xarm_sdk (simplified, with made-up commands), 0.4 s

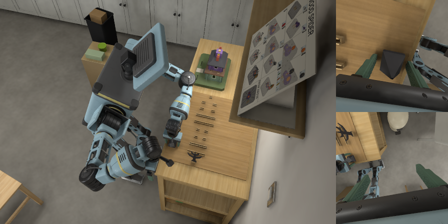R 357 -430 385, 1 1 -100, 0 -100 -1, 110. L 361 -102 23, -1 -1 -100, -100 4 1, 70. Base. Camera 562 -924 1634, -15 54 -83, 97 25 -1
right.set_servo_cartesian([356.6, -430.3, 385.1, -179.6, -0.4, 0.0])
right.set_gripper_position(850)
left.set_servo_cartesian([361.0, -101.5, 22.6, 179.6, -0.4, -92.2])
left.set_gripper_position(537)
base.move(0.0, 0.0, 0.0)

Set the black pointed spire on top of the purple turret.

left.set_servo_cartesian([360.8, -101.3, 23.3, 179.6, -0.5, -92.2])
left.set_gripper_position(204)
base.move(0.0, -0.1, 0.0)
